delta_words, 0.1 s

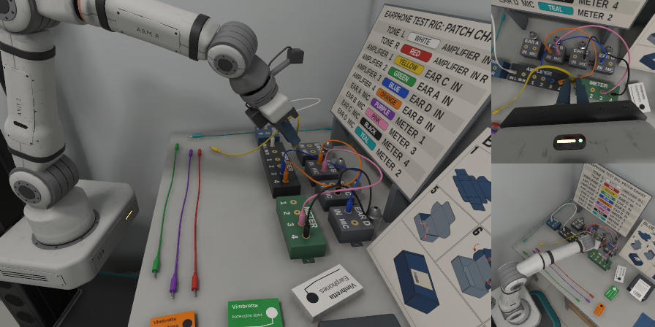R 92 294 571, 51 83 21, 39 -1 -92, 10. Camera 1281, -1 53 85, 100 1 0

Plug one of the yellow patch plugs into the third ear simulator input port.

R right 41 down 5 away 13 tipaway 2 cw 4 tipright 5 close 10
